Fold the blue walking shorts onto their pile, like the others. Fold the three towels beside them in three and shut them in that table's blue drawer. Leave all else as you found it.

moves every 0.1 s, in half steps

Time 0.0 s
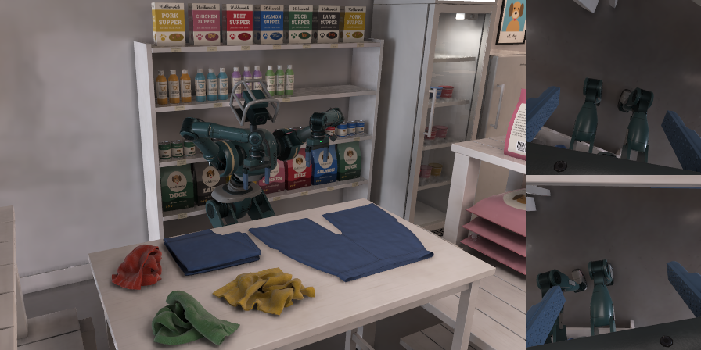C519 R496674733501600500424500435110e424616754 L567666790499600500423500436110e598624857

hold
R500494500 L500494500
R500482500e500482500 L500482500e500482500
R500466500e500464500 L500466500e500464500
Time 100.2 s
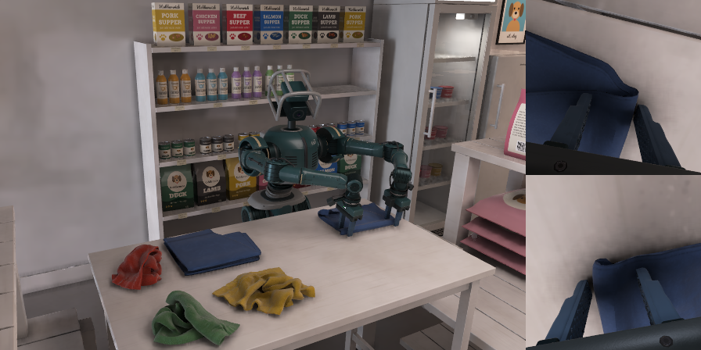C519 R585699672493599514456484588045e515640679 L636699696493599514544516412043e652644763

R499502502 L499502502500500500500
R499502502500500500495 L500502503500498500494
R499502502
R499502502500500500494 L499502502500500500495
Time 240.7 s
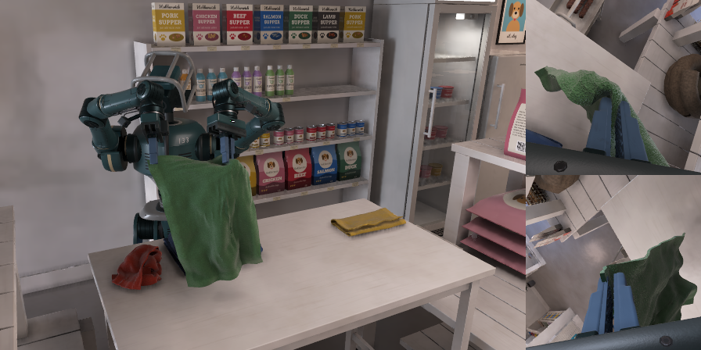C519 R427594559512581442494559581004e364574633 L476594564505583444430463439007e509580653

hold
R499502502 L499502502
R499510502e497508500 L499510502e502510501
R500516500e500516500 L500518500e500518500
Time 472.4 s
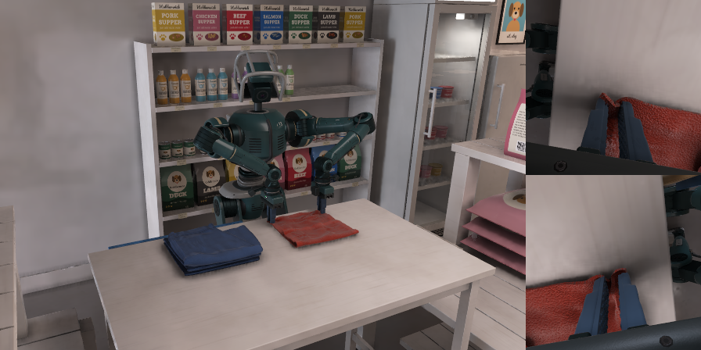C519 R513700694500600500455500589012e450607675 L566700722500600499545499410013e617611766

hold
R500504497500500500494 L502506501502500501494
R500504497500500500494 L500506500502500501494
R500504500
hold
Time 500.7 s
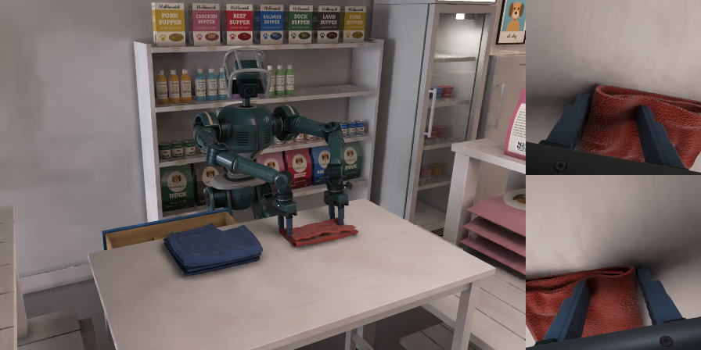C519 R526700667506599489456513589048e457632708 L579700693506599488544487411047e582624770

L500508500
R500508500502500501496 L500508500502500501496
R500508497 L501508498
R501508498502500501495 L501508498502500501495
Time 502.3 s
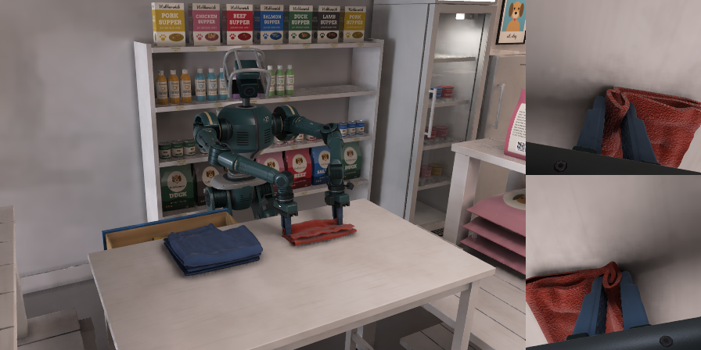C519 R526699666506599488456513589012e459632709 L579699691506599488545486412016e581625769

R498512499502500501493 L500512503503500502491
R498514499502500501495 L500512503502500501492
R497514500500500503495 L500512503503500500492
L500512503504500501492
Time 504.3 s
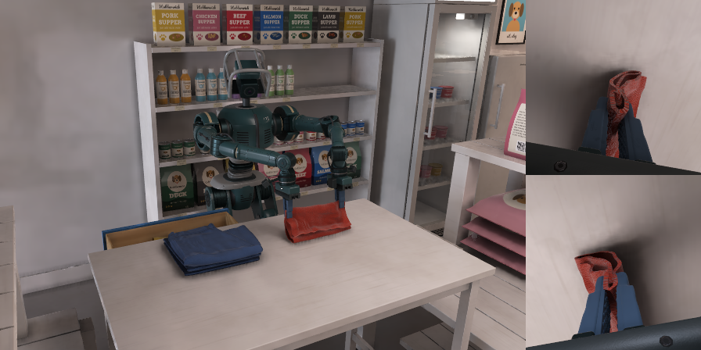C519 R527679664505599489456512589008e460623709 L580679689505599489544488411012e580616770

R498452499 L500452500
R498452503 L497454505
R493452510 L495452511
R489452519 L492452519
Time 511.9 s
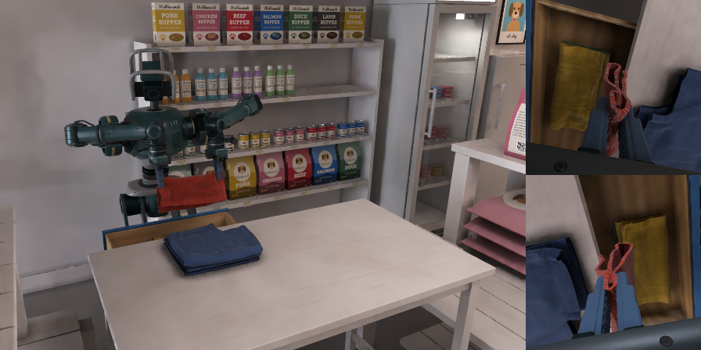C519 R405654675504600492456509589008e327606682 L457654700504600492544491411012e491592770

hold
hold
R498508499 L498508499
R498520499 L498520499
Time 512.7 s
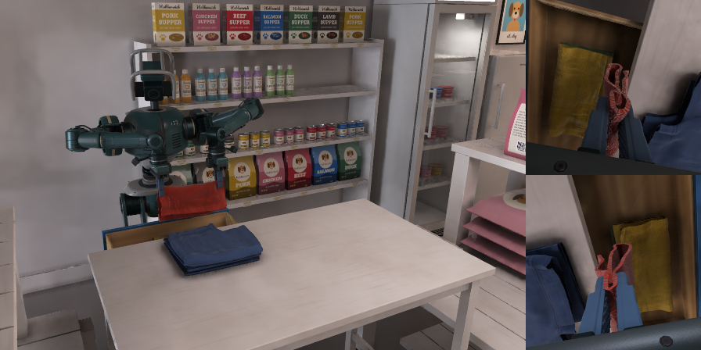C519 R404665674502600494456507589008e328610681 L457665700503600494544493411012e492596768

R498562496504500501500 L498562499504500501500
R498560496 L498562499503500502500
R500560497503500502500 L500562500503500502500
R501562498503500502500 L500562500503500502500e499524484
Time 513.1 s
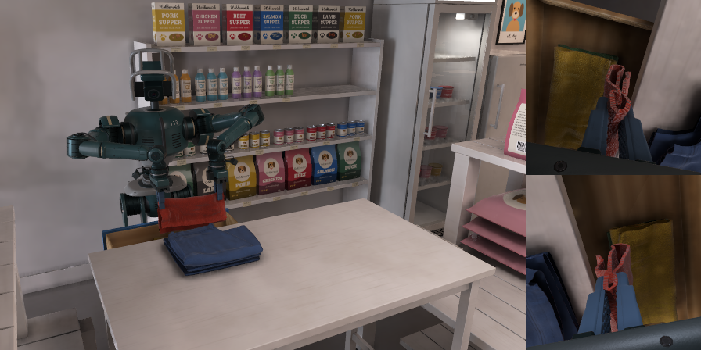C519 R404678673501600497455504589008e328617680 L457678700502600497544496411012e492602765

R501564498503500502500 L500562497e496524482
R502562497 L502564497502500501500e497528483
R501562496504500501500 L502564497503500502500
R502562497 L502562497
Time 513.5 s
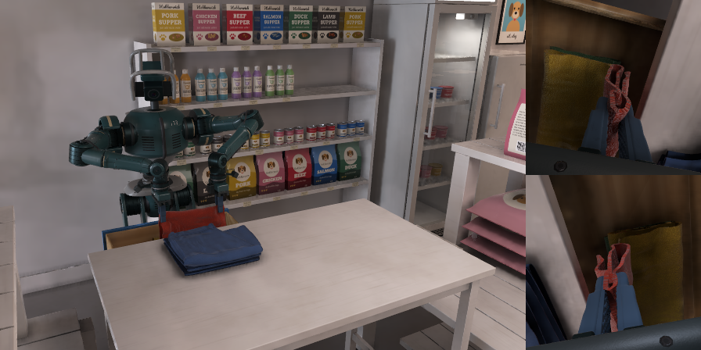C519 R405691673500600499455501589008e330623680 L457691699500600499545499411012e491608761

R501562498 L501560498503500502500
R499556502502500501500 L499556502
R491548516 L491550516
R482544532 L484544530
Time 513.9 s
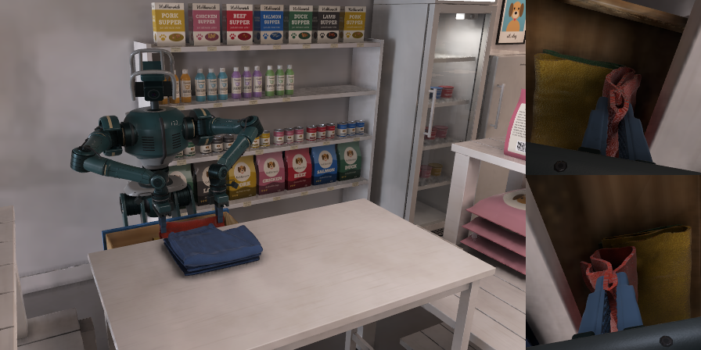C519 R404702674500600500455500590008e331629680 L456703701500600500545500411012e491615759

R478542541502500501500e490512500 L478542541502500501500
R477540543503500502500 L477540545504500501500
R477538543506500502500 L479540544506500502500
R476538544508500503500 L477538543507500505500
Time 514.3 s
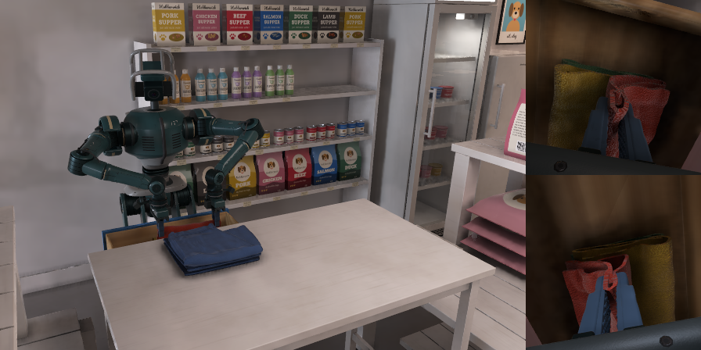C519 R399711683499600502455498589008e328632680 L452711710499600502545503411012e492618760

R478534541 L479534539505500503500e502508501
R482528536503500502500 L483528534503500502500
R486520527 L486520527
R490514517502500501500 L490514517502500501500
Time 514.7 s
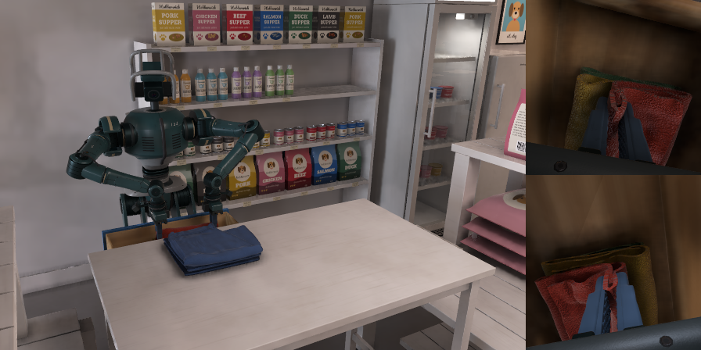C519 R396716690498600504455495589008e327636680 L449717717498600504545505411012e492620760

L493508510
R498502503502500501500
R500500500
hold
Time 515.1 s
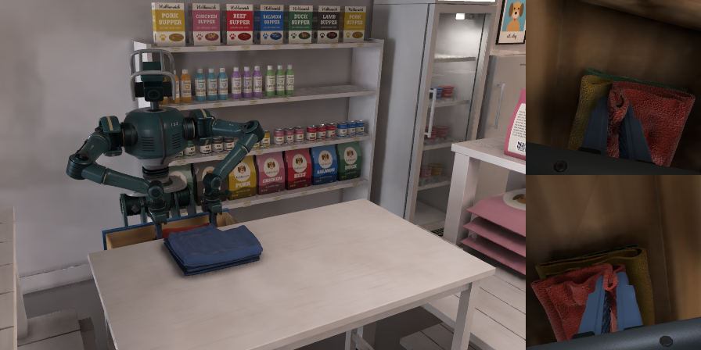C519 R395717691497600505455495589008e326636680 L448717717498600504545505411012e492620760

R500500500500500500512 L502500501502500501510
R499502502 L500500503502500501508
R498502503502500501509 L498502503503500500507
R498502506503500502500 L497502505504500501500
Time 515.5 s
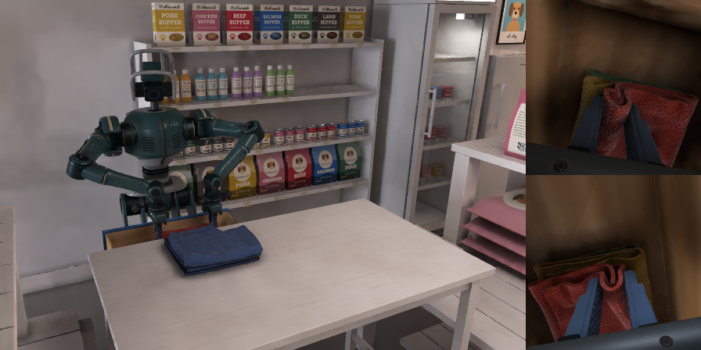C519 R395717691497600505455494589024e326637680 L448717718497600506545506411025e492621760

R497502508506500502505 L495504507505500503506
R495502511506500502500 L496502509505500503500
R493502510505500503507 L495502511505500503507
R493500510503500502500 L495500511
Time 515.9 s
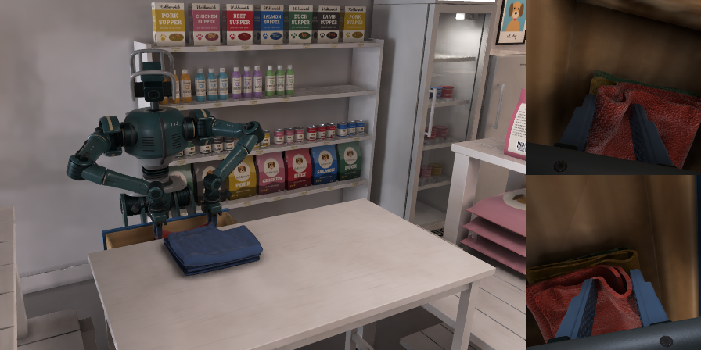C519 R394718693495599509456490589036e326637681 L447718720495599509545511411037e492621760

R496500509503500502507 L496500509503500502507
R495498511 L496496509
R496496509503500502506 L496496509503500500506
R494494508 L496496509503500500500
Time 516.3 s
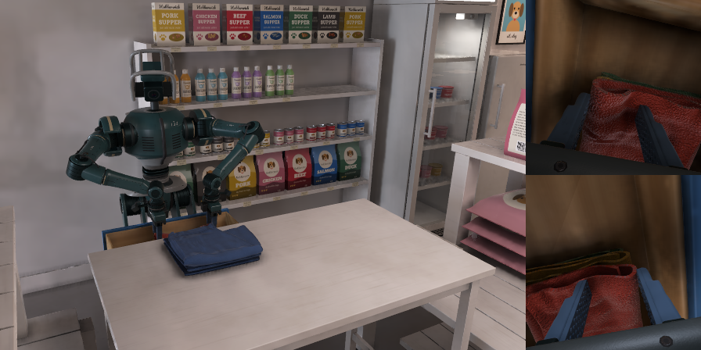C519 R393717695494599511456487589050e326637681 L446717722495599511544512411050e493621760

R497494508503500500503 L494496508503500502503
R498496506 L495494507
R499496504502500501500
R498498503 L499498502
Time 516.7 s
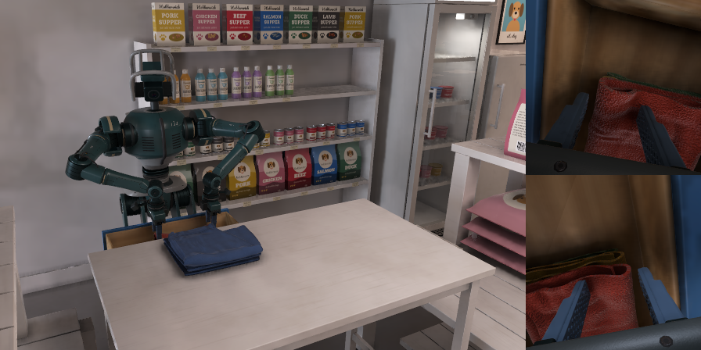C519 R393716697494599512456486589053e326637681 L445717723494599512544514411053e493621761

hold
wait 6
R498488503 L498488503
R495474507498500499503 L495472507498500499503
R495456507497500498500 L497456505497500498500
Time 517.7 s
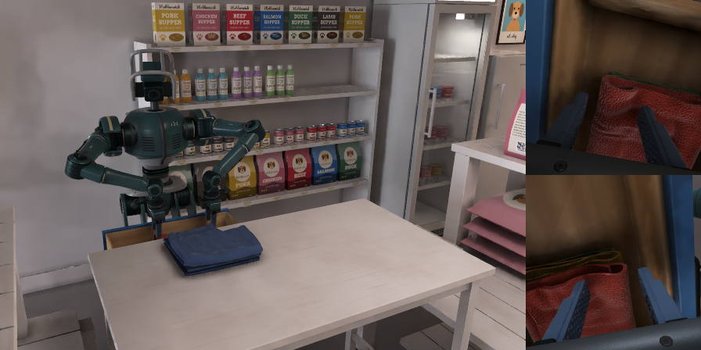C519 R392714697494599512456487589054e325636680 L445714724494599512544513411056e493619761

R498446503495500497500e490462497 L498446503495500497500
R502440497492500497500e490460497 L501440498493500495500
R506440492491500496500e491464499 L506438492491500496500
R509440484489500495500 L510440483489500495500
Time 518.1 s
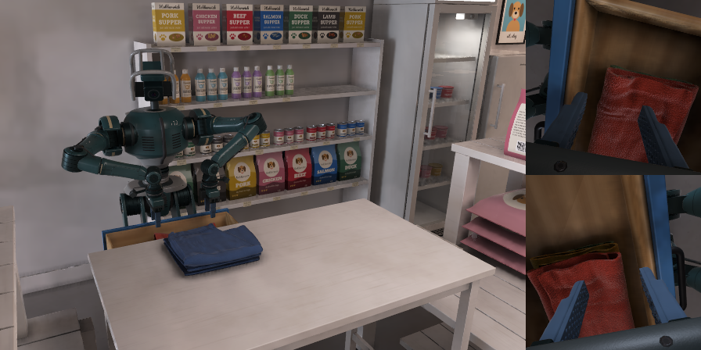C519 R392702697497600507455492589056e322628680 L445702724497600507544507411056e495611765

R511444478489500495500 L511444478489500495500
R512454477491500496500 L511454478493500495500
R511468481 L510468480495500497500
R507484487498500499500 L507484487
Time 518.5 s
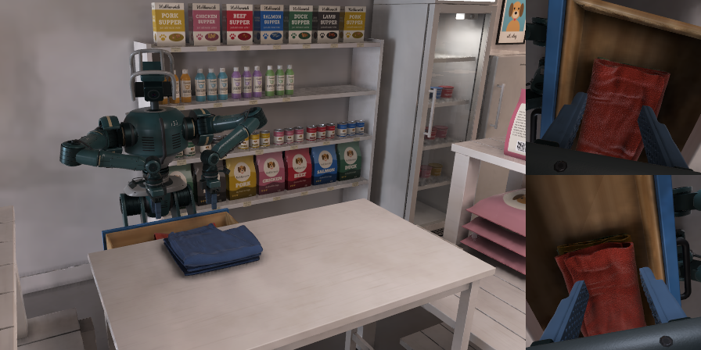C519 R394692693500600500455499590056e322623680 L447692719500600501545501411056e495606768

R502496497
hold
hold
hold
R494502505500500500460
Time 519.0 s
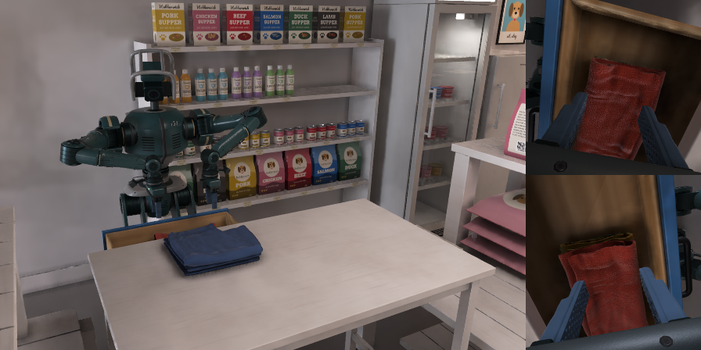C519 R395691692500600500455500589056e322623680 L447691719500600500545500411056e495606768

R487506511500500500460
R482508519500500500460
R477510525500500500460
R471514533500500500463
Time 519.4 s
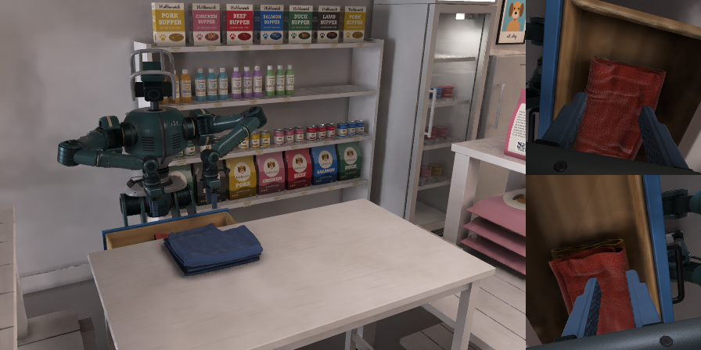C519 R391693697500600500455500590024e319624681 L447691719500600500545500411056e495606768

R469516537
R468516538
R469518540
R471518541
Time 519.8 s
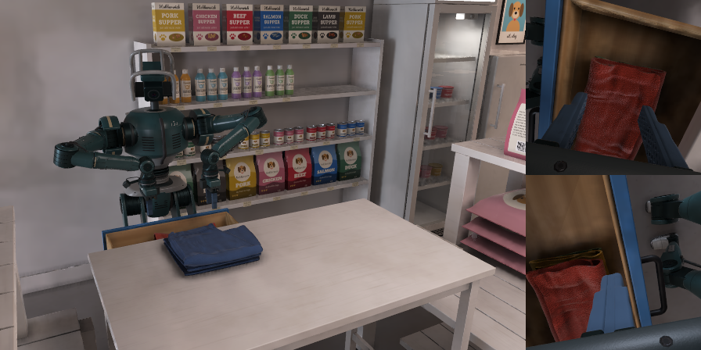C519 R384697705500600500455500589000e315626681 L447691719500600500545500411056e495606768

R470518542
R469518547502500501500e492508501
R469520547e494508501
R478524538502500501500
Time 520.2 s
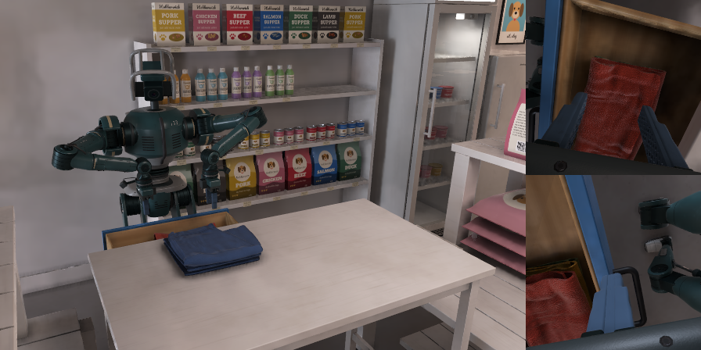C519 R378701714500600500455500589000e313628681 L447691719500600500545500411056e495606768

R484528526
R492534514498500499500
R496540509495500497500
R498544503493500495500
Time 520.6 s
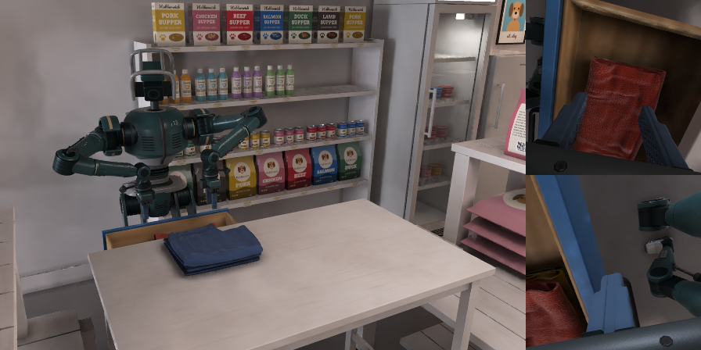C519 R377709717501600498455502589000e314632682 L447691719500600500545500411056e495606768

R499544502495500497500
R500536500497500498500
R499524502
R500512500497500500500
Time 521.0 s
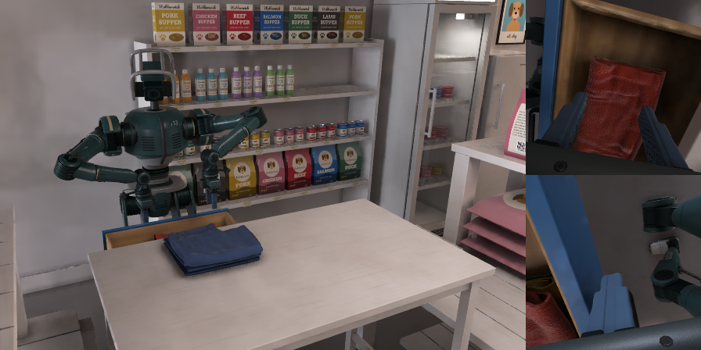C519 R376716718502600496455505589000e314637682 L447691719500600500545500411056e495606768

hold
hold
hold
R502502494498500499500
R507502487497500498500
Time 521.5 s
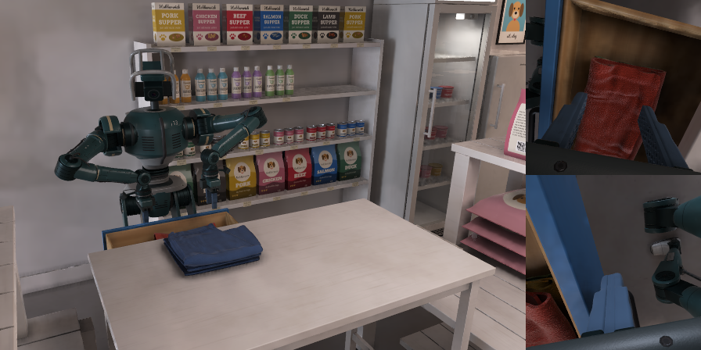C519 R377716717502600495455506589000e315638682 L447691719500600500545500411056e495606768

R511502481495500497500
R513502475493500495500
R515502469491500496500e504492498
R518502464489500495500e507490497
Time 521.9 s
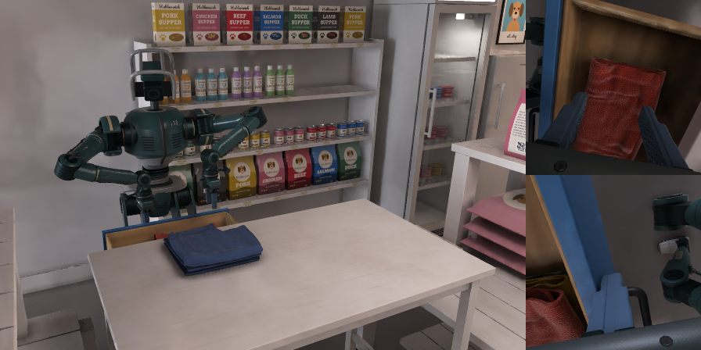C519 R378716714504600491455510589000e315637682 L447691719500600500545500411056e495606768

R526504450486500492500
R527504448486500492500
R526504450486500492500
R526504450486500492500
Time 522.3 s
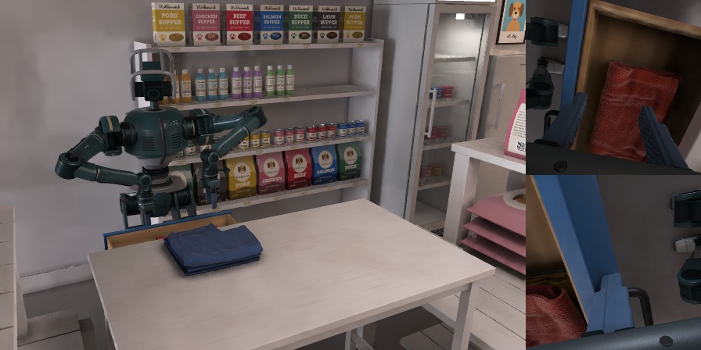C519 R382716706508598484456518588000e316636682 L447691719500600500545500411056e495606768

R527504448486500492500
R527506448484500491500
R526506450484500491500
R525506451486500492500
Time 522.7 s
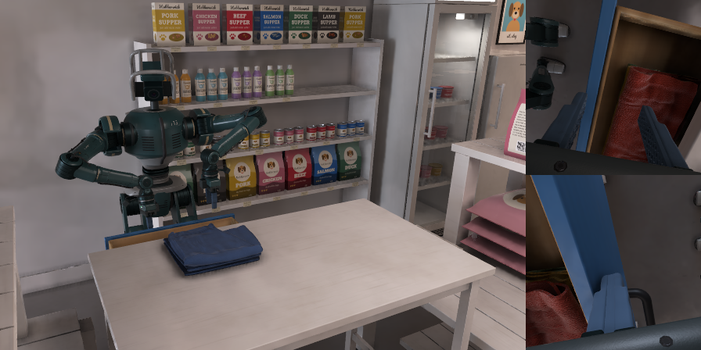C519 R386717698512596475457528586000e316637682 L447691719500600500545500411056e495606768

R526506450486500492500
R526508450486500492500
R526508450484500491500e508500499
R526510453486500492500
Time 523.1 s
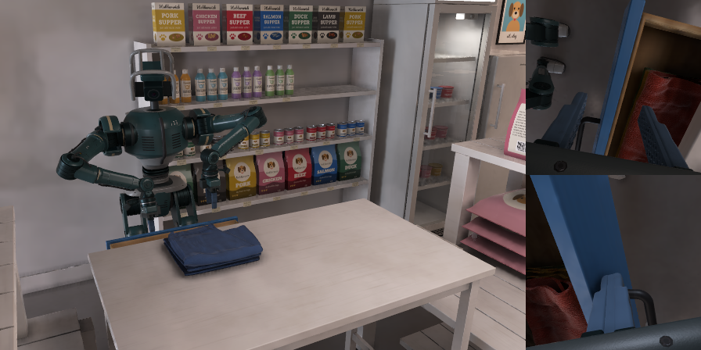C519 R390717690516593466459537583000e317637681 L447691719500600500545500411056e495606768

R525510451486500492500
R526510453486498492500
R525510451486500492500
R525512451487500491500
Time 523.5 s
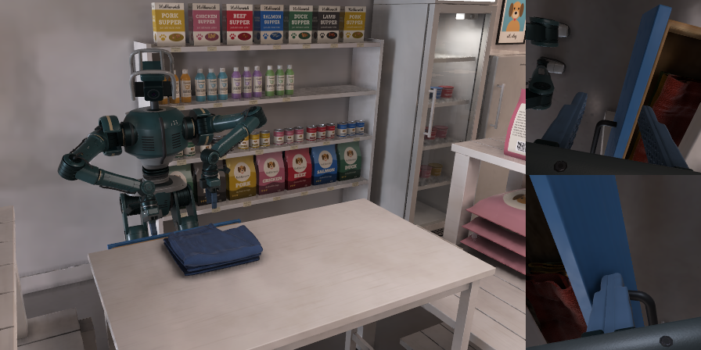C519 R394717682520588457460547579000e319638681 L447691719500600500545500411056e495606768

R525512451489500492500
R525512451487498493500
R525512451489498495500
R526512453490500493500
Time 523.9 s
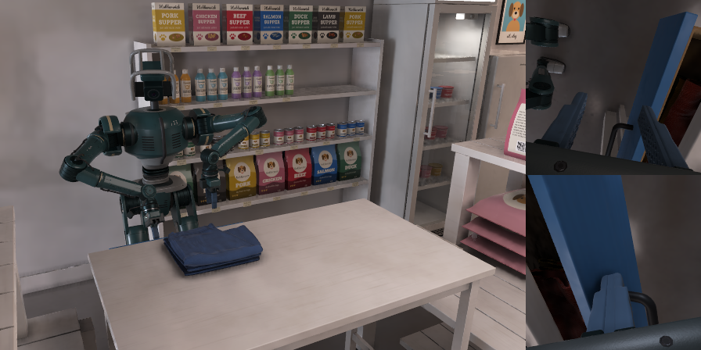C519 R398717674524583450462555574000e320639681 L447691719500600500545500411056e495606768

R526512453492500494500e516502499
R524512453492500494500
R524512453492500494500
R524512453491500496500
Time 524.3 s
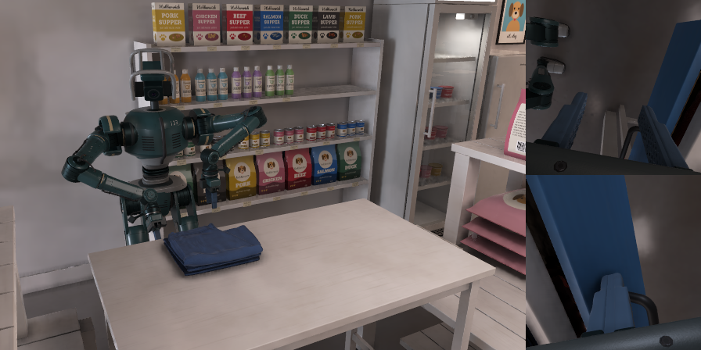C519 R402718666527579445465562571000e322640681 L447691719500600500545500411056e495606768

R523512457491498496500
R521512461493498495500
R516512470
R513512475497500498500
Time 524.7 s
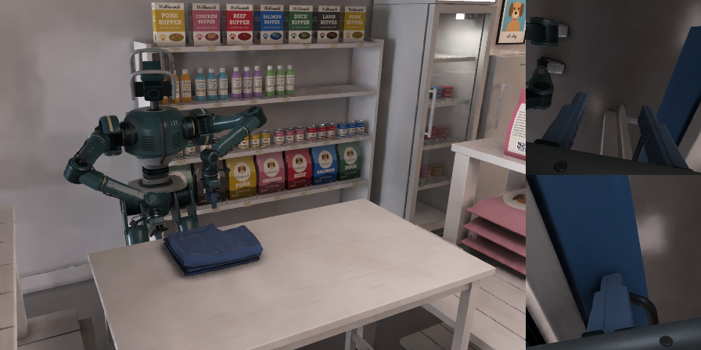C519 R405718660529575441466566567000e324641681 L447691719500600500545500411056e495606768

hold
hold
R504510491
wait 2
R505510489
R507510487
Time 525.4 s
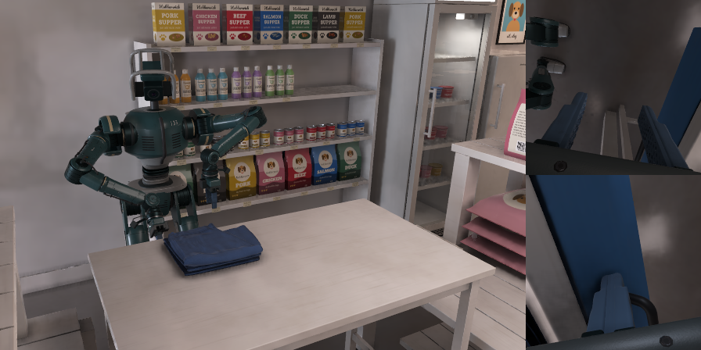C519 R406718659529574439467567566000e324642681 L447691719500600500545500411056e495606768

R508510486
R509508484500498497500
R508508481
R508508481498500499500
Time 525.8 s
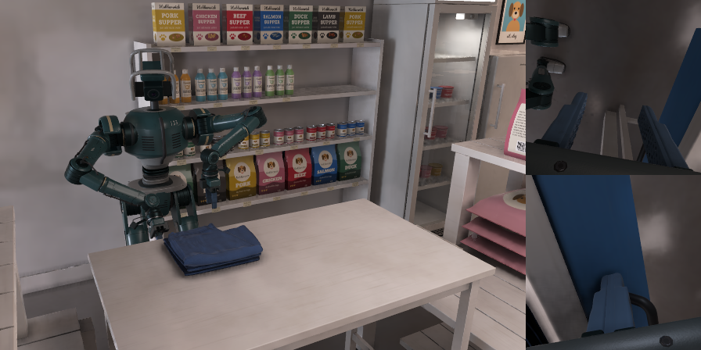C519 R406718658531573439467568565000e324642682 L447691719500600500545500411056e495606768

R508508481498500499500
R510506483498500499500
R510506480
hold
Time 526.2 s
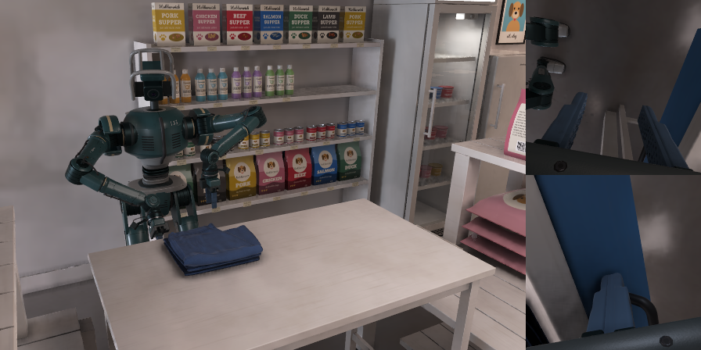C519 R407718657530573438467568565000e325642682 L447691719500600500545500411056e495606768

R510506480
hold
R510506480497498498500
hold
hold
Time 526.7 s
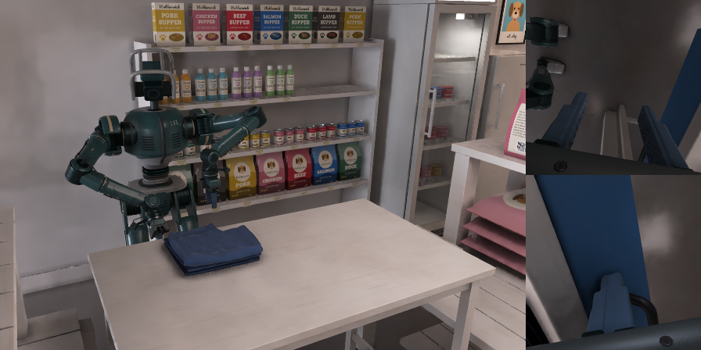C519 R407718657530572438467569565000e325642682 L447691719500600500545500411056e495606768

R505504489500500500500
R500502500504500501500
R490498517508498503500
R480492535509498504510e485480497
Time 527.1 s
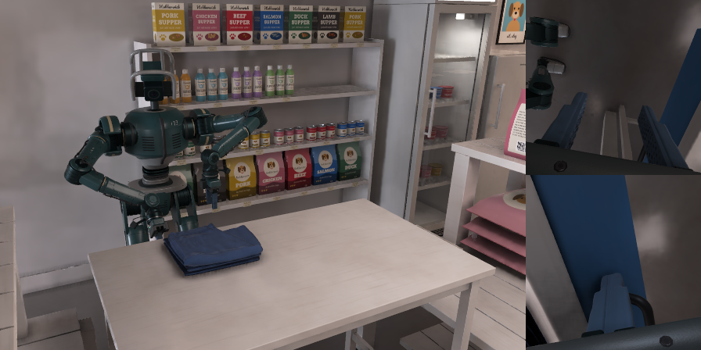C519 R406718659530575441466566567000e324642681 L448692718500600500545500411056e495606768

R474484547513500507507
R475480549517500507514
R479476544520500510500
R478474541522500511519
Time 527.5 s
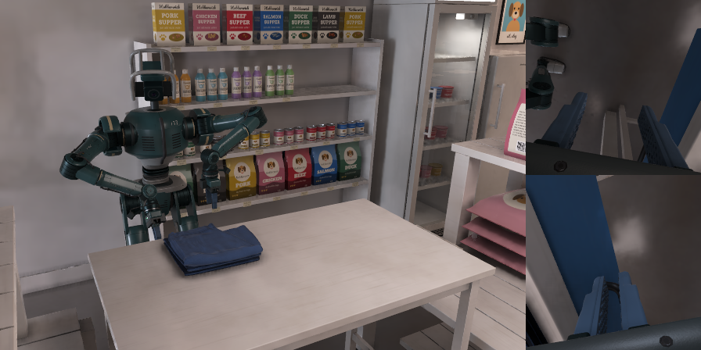C519 R401713669525583451463555575018e320636681 L447691719500600500545500411056e495606768

R480470538521500512500
R483468534522500513511
R484466533523500512500
R481466533522500511508
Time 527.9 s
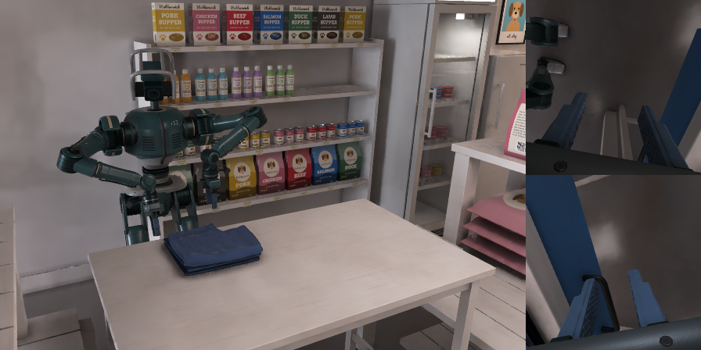C519 R397706677518592465459539582037e318630681 L447691719500600500545500411056e495606768

R481466533521500512500
R481466533522500513507
R483464534523500512500
R483462534522500511505
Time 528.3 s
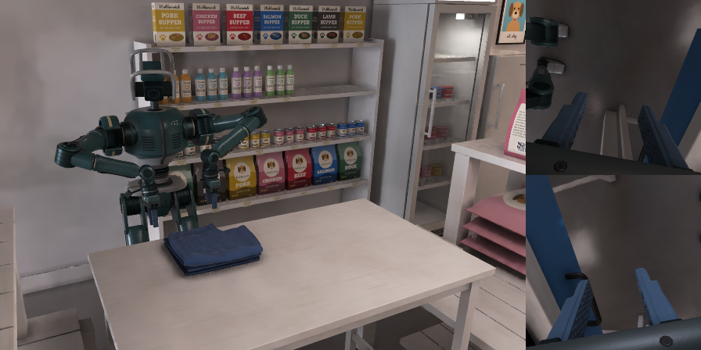C519 R393699684510598481456522587051e317625681 L447691719500600500545500411056e495606768

R484466530519500511500
R485470524516500509503e499478502
R490478517513500507500
R493484513509500504500
